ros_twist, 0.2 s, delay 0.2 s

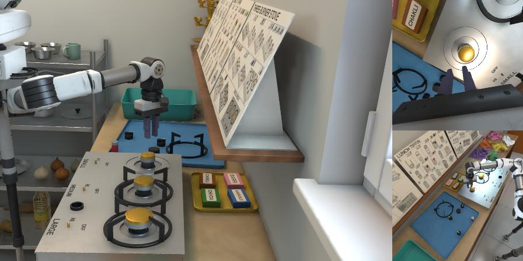R 695 -81 167, 0 0 -100, -71 -70 0, 22. Base. Camera 767 -1458 667, 5 94 -33, 100 -4 5

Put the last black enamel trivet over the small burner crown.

twist: {linear: {x: 0.070, y: 0.227, z: -0.030}, angular: {x: -0.01, y: 0.01, z: -0.05}}
gripper: {position: 0.022}
cmd_vel: {linear: {x: 0.000, y: 0.000}, angular: {z: 0.00}}
